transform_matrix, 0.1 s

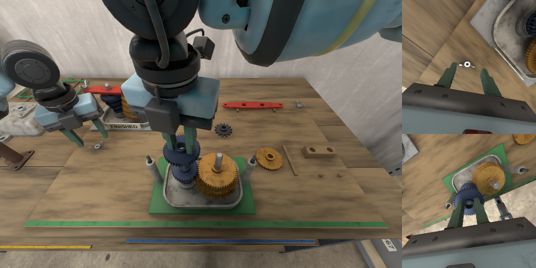R 386 35 180, 0 0 -100, -25 -97 0, 24. L 500 312 61, 0 0 -100, 49 -87 0, 54. Base. Head 0 49. Camera 220 0 395, 66 0 -75, 0 -100 0
right matrix: 0.968 -0.252 -0.001 0.386 -0.252 -0.968 0.000 0.035 -0.001 0.000 -1.000 0.180; gripper: 0.024
left matrix: 0.870 0.493 -0.005 0.500 0.493 -0.870 0.002 0.312 -0.003 -0.004 -1.000 0.061; gripper: 0.054
base: 0.000 0.000 0.000
head: -0.001 0.851

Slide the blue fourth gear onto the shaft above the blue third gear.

right matrix: 0.968 -0.252 -0.001 0.387 -0.252 -0.968 0.000 0.036 -0.001 0.000 -1.000 0.178; gripper: 0.000
left matrix: 0.870 0.492 -0.004 0.500 0.492 -0.870 0.002 0.312 -0.003 -0.004 -1.000 0.061
